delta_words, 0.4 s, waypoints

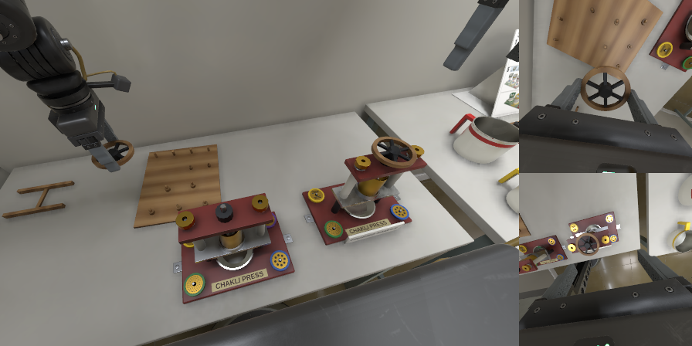R 339 128 327, 0 100 0, 97 0 24, 110. L -326 328 325, 0 100 0, 41 0 -91, 80. Base. Camera 538, 0 78 63, 100 0 0

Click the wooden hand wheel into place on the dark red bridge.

R right 1 tipaway 0 L right 124 up 49 near 70 tipaway 0 close 8 B500500500
